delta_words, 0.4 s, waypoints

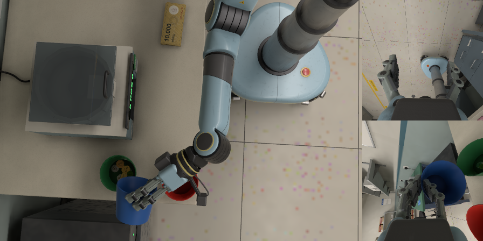R -102 915 -86, -78 32 -54, 7 90 42, 4. L 678 999 -121, 0 100 0, -100 0 6, 104. Camera 1135, 1 99 11, 100 -1 0

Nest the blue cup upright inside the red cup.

R right 53 down 1 near 11 tipaway 27 ccw 7 tipright 4 close 4 L right 0
